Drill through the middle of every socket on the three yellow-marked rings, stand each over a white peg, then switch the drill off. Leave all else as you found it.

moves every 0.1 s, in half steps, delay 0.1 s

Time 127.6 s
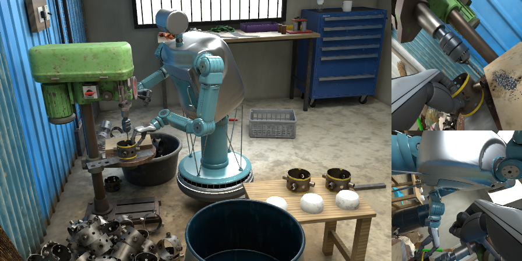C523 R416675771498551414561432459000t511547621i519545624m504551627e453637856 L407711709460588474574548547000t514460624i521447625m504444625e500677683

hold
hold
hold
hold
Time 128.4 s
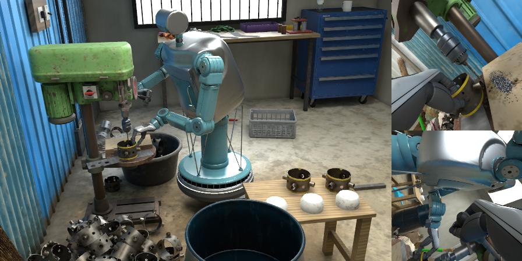C523 R416675771498551414561432459000t511547621i519545624m504551627e453637856 L407712712463590476573544553000t515461624i521447625m504444624e498677688

L498504515i499506497e484496501
L500506506t503488496e488498495
L501504502500500500500t503489496i500506498m500504498
hold
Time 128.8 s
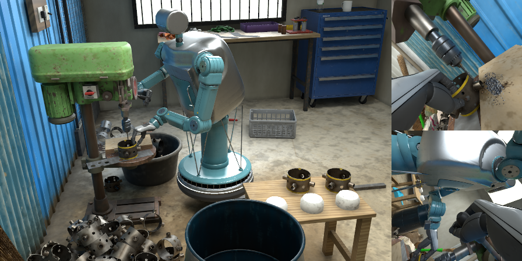C523 R416674771498551414561432458000t511547621i519545624m504551627e453637856 L407713715464590477572543555000t515460624i521447625m504444625e495676689

hold
hold
Lt503490497
hold
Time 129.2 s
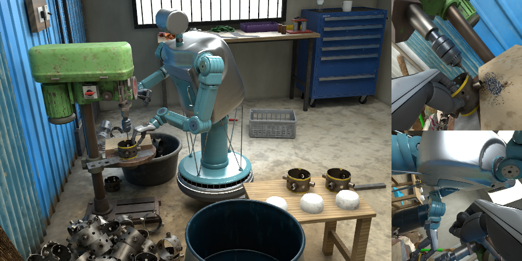C523 R416674771498551414561432459000t511547621i519545624m504551627e453637856 L407713715464590477572543555000t515460624i521446625m504443625e495676688

hold
L500504500
hold
hold
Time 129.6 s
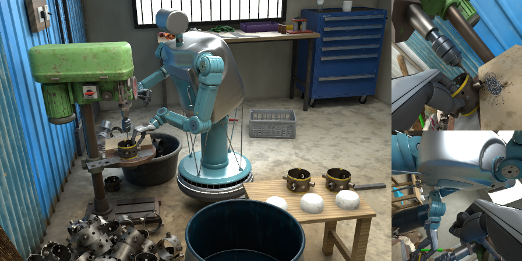C523 R416674771498551414561432459000t511547621i519545624m504551627e453637856 L407713715464590477572543555000t515460624i521446625m504444625e495676688

hold
hold
hold
hold
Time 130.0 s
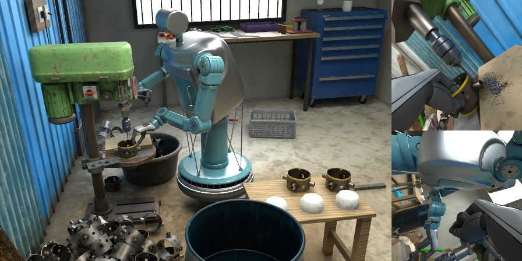C523 R416674771498551414561432459000t511547621i519545624m504551627e453637856 L407713715464590477572543555000t515460624i521446625m504444625e495676688

hold
hold
hold
Rt507508497i500490495
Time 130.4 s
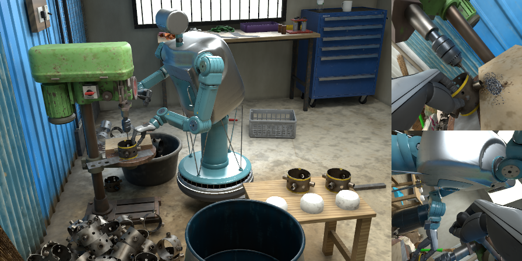C523 R416674771498551414561432459000t511547621i519545624m504551627e453637856 L407713715464590477572543555000t515460624i521446625m504444625e495676688

hold
hold
hold
hold
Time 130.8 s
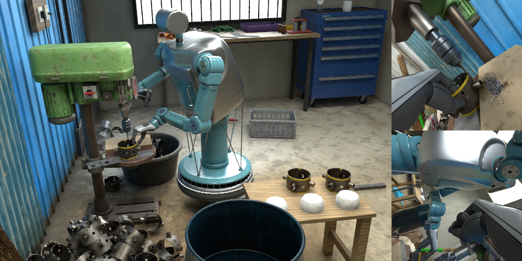C523 R416674771498551414561432458000t512547621i521544623m504550627e453637856 L407713715464590477572543555000t515460624i521446625m504444625e495676688

Lm500505497
hold
hold
hold
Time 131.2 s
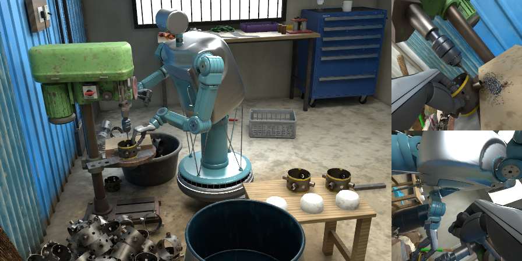C523 R416674771498551414561432458000t512547621i522544623m504550627e453637856 L407713715464590477572543555000t515460624i521446625m504444624e495676688

hold
R481516508498498515500
R463536509500498534500t507518492i497485492m501489493
R448546509500498542500t509530483i496477486m502484490
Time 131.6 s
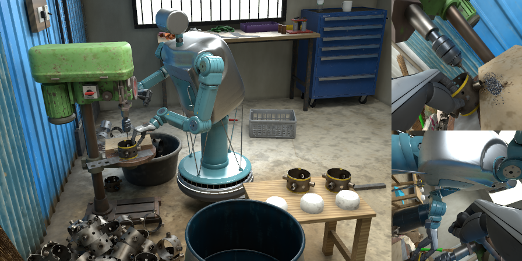C523 R415676771495551414564435458000t512547621i522544623m504550627e453638855 L407713715464590477572543555000t515460624i521446625m504443624e495676688

R444544509501498544500t509530482i496477485
R448534507499498540500t509530481
R459524508501498531500t509530482
R471514507500498521500
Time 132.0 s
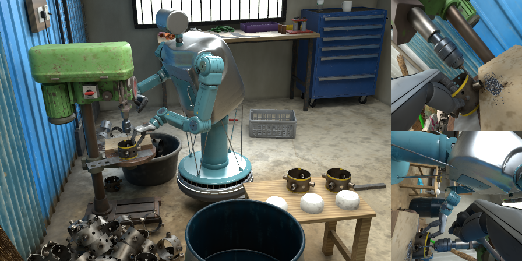C523 R404685771480547414581458459000t512549621i520541622m503550626e448644852 L407713715464590477572543555000t515460624i521446625m504443624e495676688

R479508506500498513500
R480508508500500508500t508530481i497480487
R481508508
R483508507
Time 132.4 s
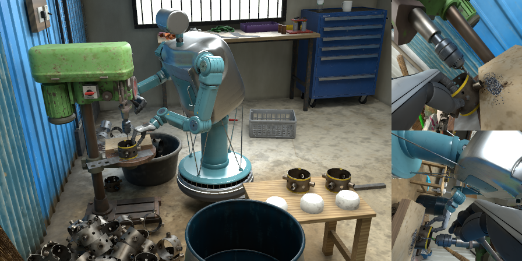C523 R401686771475545414585467458000t512550621i521542622m502550626e448645851 L407713715464590477572543555000t515460624i521446625m504443624e495676689

hold
R483506507498496501500
hold
R485506507
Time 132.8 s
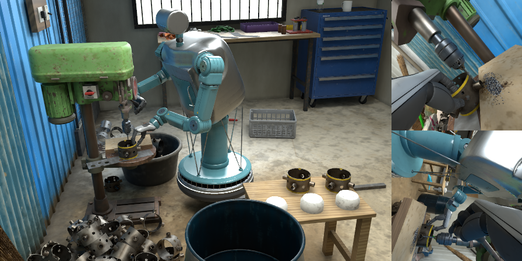C523 R400686771474545415584468457000t512550621i521542622m502550626e448645851 L407713715464590477572543555000t515460624i521446625m504443624e495676688

R485506507499494502500
R485506507
R485506507
R485506507498496501500
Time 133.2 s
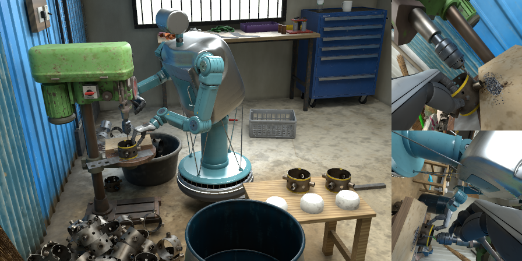C523 R400687771473545415585469457000t512550621i521542622m502550626e448645851 L407713715464590477572543555000t515460624i521446625m504443624e495676688

R485506507
R485506507
R485506507
R485506507498496501500
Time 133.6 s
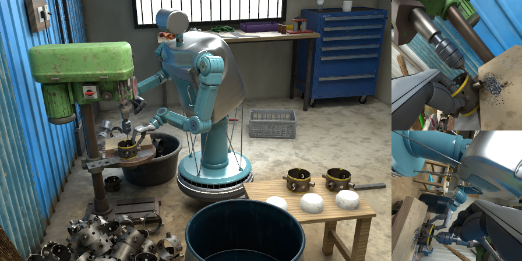C523 R400687771473545415585470457000t512550621i521542622m502550626e448645851 L407713715464590477572543555000t515460624i521446625m504443624e495676688

hold
R485506507
R485506507499494502500
hold
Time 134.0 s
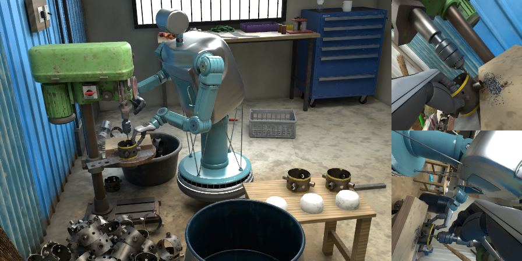C523 R399687771473545415585470457000t512550621i521542622m502550626e448645851 L407713715464590477572543555000t515460624i521446625m504443624e495676688

R485504507
R485504507498496501500
hold
R485504507
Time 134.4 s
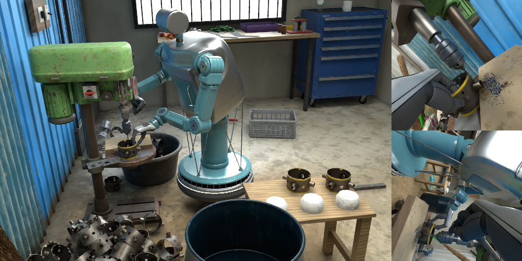C523 R399687771472544415586471457000t512550621i521542622m502550626e448646851 L407713715464590477572543555000t515460624i521446625m504443624e495676688

hold
R485504507498496501500
hold
R485504507498494501500
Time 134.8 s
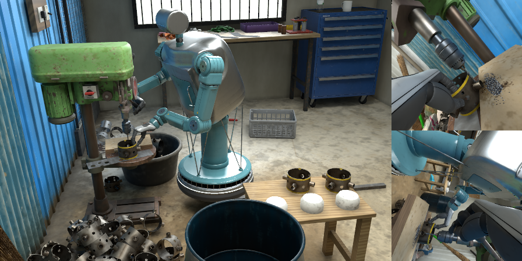C523 R399687771472544415586472457000t512550621i521542622m502550626e448646850 L407713715464590477572543555000t515460624i521446625m504443624e495676688

R487504506498494501500
hold
R498498507500496500500
hold
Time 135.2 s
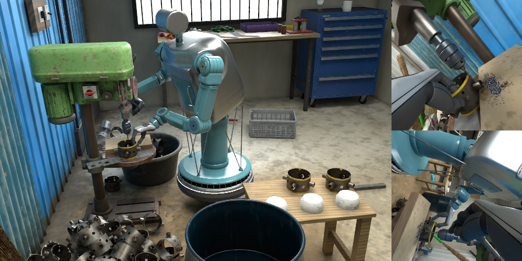C523 R397688771472543414586473458000t512550621i521542622m502550626e446647850 L407713715464590477572543555000t515460624i521446625m504443624e495676688

hold
R498498507500498500500
R496500507
hold
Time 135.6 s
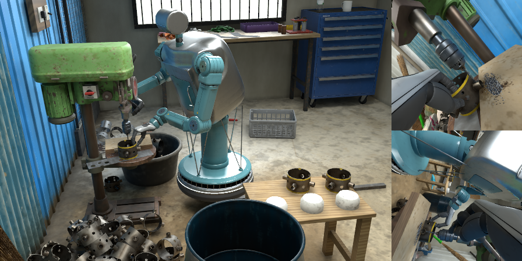C523 R397688771472543414587473458000t512550621i521542622m502550626e446647850 L407713715464590477572543555000t515460624i521446625m504443624e495676688

hold
R498498507500498500500
hold
R498498507
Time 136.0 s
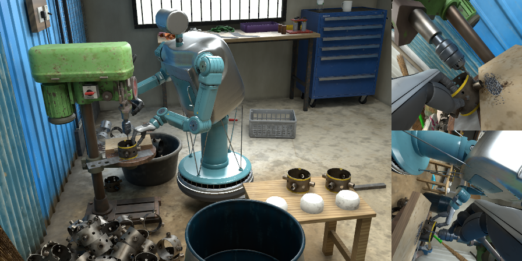C523 R396688771471543414587474458000t512550621i521542622m502550626e446647850 L407713715464590477572543555000t515460624i521446625m504443624e495676688

R496500507500498500500
hold
hold
R498498507
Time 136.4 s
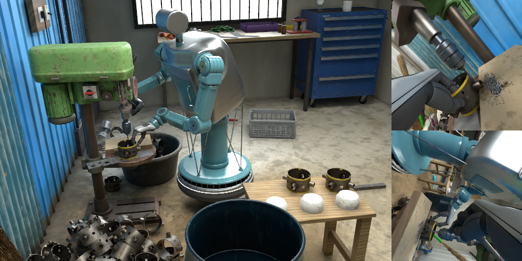C523 R396689771471543414587475458000t512550621i521542622m502550626e446647850 L407713715464590477572543555000t515460624i521446625m504443624e495676688

hold
hold
hold
R468506505500498521500
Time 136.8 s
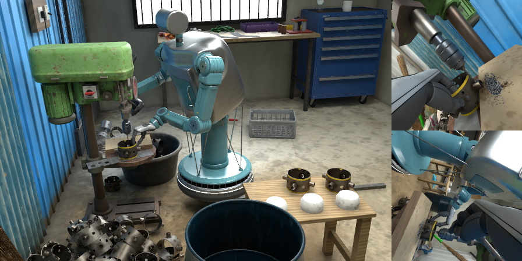C523 R396689771471543414587475458000t512550621i521542622m502550626e446647850 L407713715464590477572543555000t515460624i521446625m504443624e495676688

R435514507500498542500
R417512508501498552500
R414504507502498554500e466522477
R412496508502498556500
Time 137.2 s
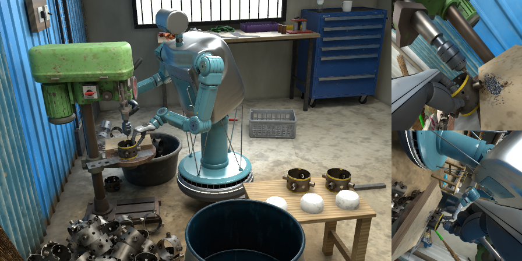C523 R385691771461534414591497458000t512550621i521542622m502550626e441650847 L407713715464590477572543555000t515460624i521446625m504443624e495676688

R414488507502498556500
R421480507501498552500
R431476508501500546500
R450478507502500533500
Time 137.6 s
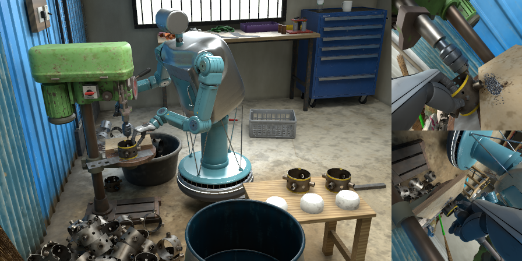C523 R367689771451517414585533458000t512550621i521542622m502550626e435654842 L407713715464590477572543555000t515460624i521446625m504443624e495676688

R467482508503500522500
R481488508
R483490507502500506500
hold
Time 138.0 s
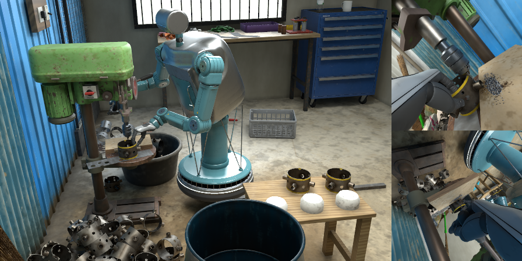C523 R361686771449508414578547458000t512550621i521542622m502550626e434655841 L407713715464590477572543555000t515460624i521446625m504443624e495676688

R485490507503498503500
hold
R485490507
hold
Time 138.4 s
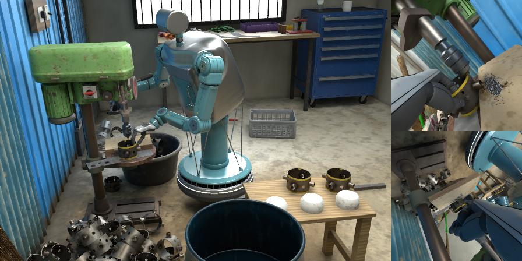C523 R360686772448507415576548457000t512550621i521542622m502550626e434655841 L407713715464590477572543555000t515460624i521446625m504443624e495676688

R485490507503496503500
hold
R485490507
R485490507501496502500
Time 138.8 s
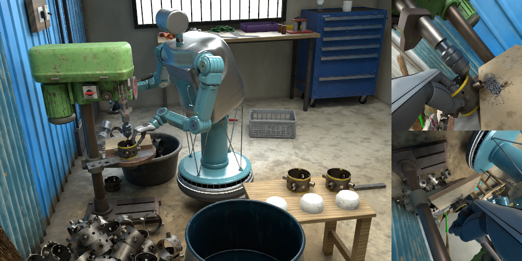C523 R360686772448507415576549457000t512550621i521542622m502550626e434655841 L407713715464590477572543555000t515460624i521446625m504443624e495676688

R485490507
R485490507
R485490507503496503500
R485490507
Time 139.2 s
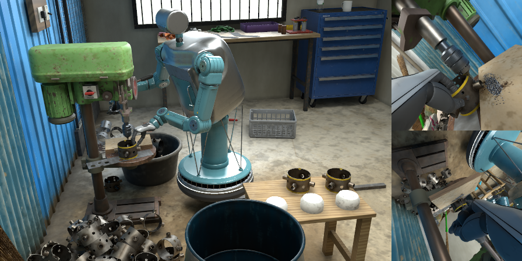C523 R360686772448506415576549457000t512550621i521542622m502550626e434655840 L407713715464590477572543555000t515460624i521446625m504443624e495676688

R485490507
R485490507
R485490507503496503500
R485488507
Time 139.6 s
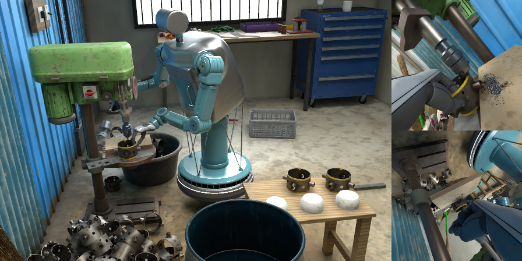C523 R359685772448506415575550457000t512550621i521542622m502550626e434655840 L407713715464590477572543555000t515460624i521446625m504443624e495676688

hold
R485490507t508528482
R485490507
R485488507503496503500
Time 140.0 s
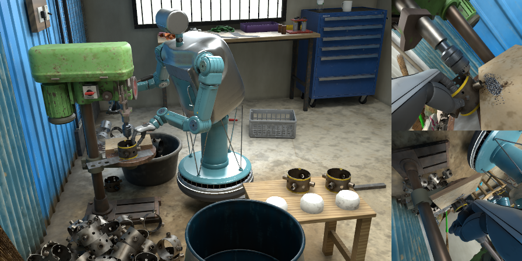C523 R359685772448506415575551457000t512550621i521542622m502550626e433655840 L407713715464590477572543555000t515460624i521446625m504443624e495676688

hold
R485488507
hold
R485488507
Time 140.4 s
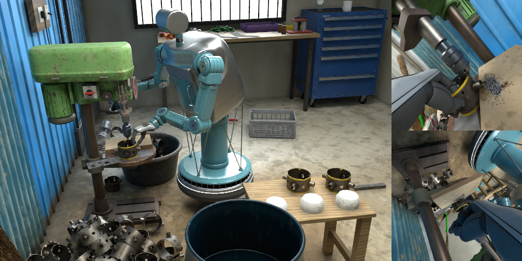C523 R359685772448506415574551457000t512550621i521542622m502550626e433655840 L407713715464590477572543555000t515460624i521446625m504443624e495676688

R485488507501496504500
Lt503491497i499507497
R485488507
hold
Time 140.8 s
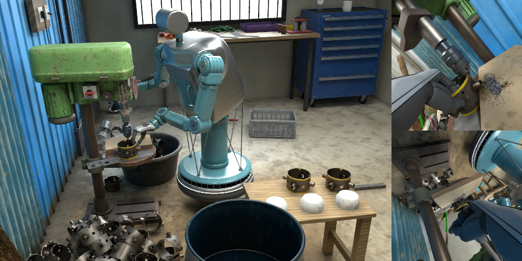C523 R358685772448504415574552457000t512550621i521542622m502550626e433656840 L407713715464590477572543555000t515460624i521446625m504443624e495676688

R485490507
R485488507503496503500
hold
R485488507
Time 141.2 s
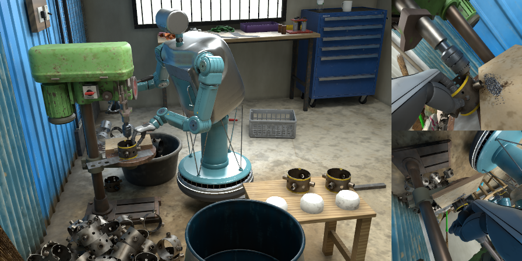C523 R358685772448504415574552457000t512550621i521542622m502550626e433656840 L407713715464590477572543555000t515460624i521446625m504443624e495676688

hold
R492492507504496501500
hold
hold
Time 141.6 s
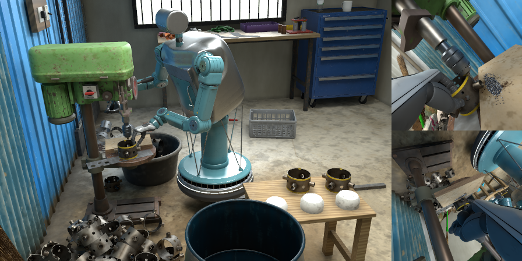C523 R356684772448504415573554457000t512550621i521542622m502550626e431655840 L407713715464590477572543555000t515460624i521446625m504443624e495676688

R498496507
R498494507502498501500
hold
hold
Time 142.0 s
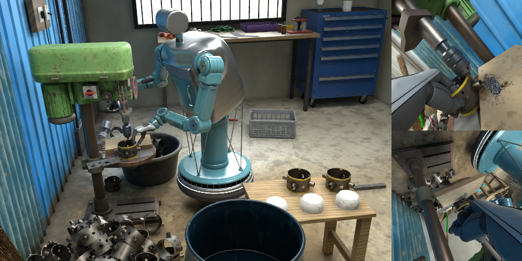C523 R356683772448504415572555458000t512550621i521542622m502550626e431655840 L407713715464590477572543555000t515460624i521446625m504443624e495676688

hold
hold
hold
hold
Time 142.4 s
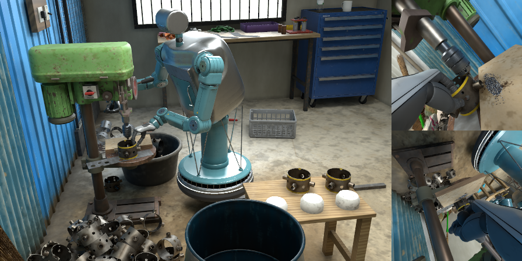C523 R356683772448504415572555458000t512550621i521542622m502550626e431655840 L407713715464590477572543555000t515460624i521446625m504443624e495676688

hold
R523508508501498481500t508526484i497482489 Lt503490496i499508497m500506497
R552520507501498460500t507521489i498485492m503487493 Lt503486495i499510496m500507497
R588528507500498439500t506517491i498488493m503488493
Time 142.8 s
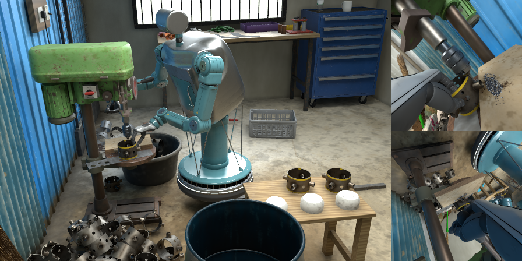C523 R357684772448506415575551458000t512550621i521542622m502550626e432655840 L407713715464590477572543555000t515460624i521446625m504443624e495676688

R614524505500498423500t506514493i498488494m503489494 Lm501508497
R633508506500498410500t506512494i498489494m503490495e548474534
R642488505501496406500t505511495i498491495m503491495e550466535 L500504500t502490496i500508497m500506497
R640462506500496404500t505510495i498491495 Lt501497499i500503499m499502499e494498495
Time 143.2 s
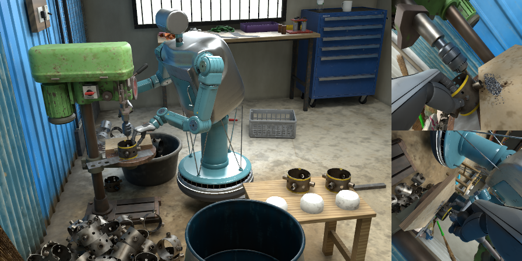C523 R376691771455526415589515457000t512550621i521544623m502550626e440652845 L407713715464590477572543555000t515459624i521446625m504443625e495676688

R629444505500496404500t505510496i498492496 Lt500501500i500499500m499499500
R606436504499496415500t504509497i498493497m503492496 L500502500t500501500i500499500m500498500e488498489
R581436505498496430500t504508497 L500500500499500498500t500502500i500498500m500498500e486498488
R552448505497496449500 L497490497500502492500t500503500i500498500m500498500e483496484
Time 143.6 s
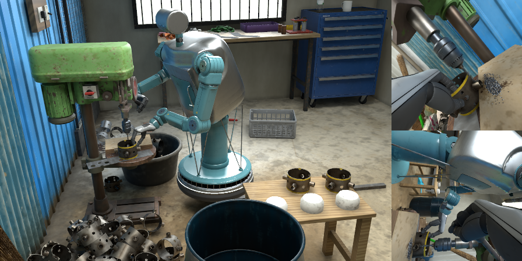C523 R408682771484549414576451457000t512549621i520544623m503550626e451642853 L407713715464590477572543555002t514461624i521444625m504442625e493676687

R531462507498496467500t508510496 L494478495498508488500t500506500i500494500m500495500e483494478
R514480506499496482500t508509497 L499476490500524492500t501507500e498496451
R504492507 L507482483499542496500m500498500e517496418
L511490474499558498500e527486383
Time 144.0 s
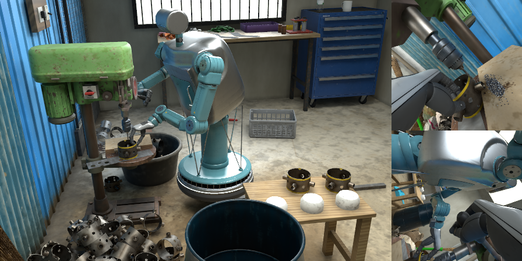C523 R416675771497551414561433458000t510548621i518544623m505552628e454637855 L406711715468592478577539551010t514465624i521441625m504438625e491675681

L509496466500572500500e525468361
L505500461500584500500e516442345
L500500458502590499500e497418346
L494502458501592498500e473396362
